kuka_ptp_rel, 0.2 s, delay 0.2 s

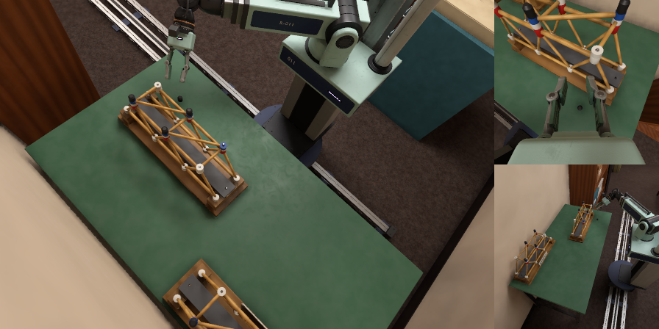R joints 47 92 10 10 -128 83 -82, 530 -251 177, 67 43 -61, 54 -84 0, 34. Torso joints 627. Base. Camera 904 271 1012, -35 -18 -92, -68 72 12

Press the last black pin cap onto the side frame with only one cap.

PTP_REL {A1 0.37, A2 -3.86, A3 0.0, A4 0.0, A5 0.47, A6 -2.37, A7 -3.47}
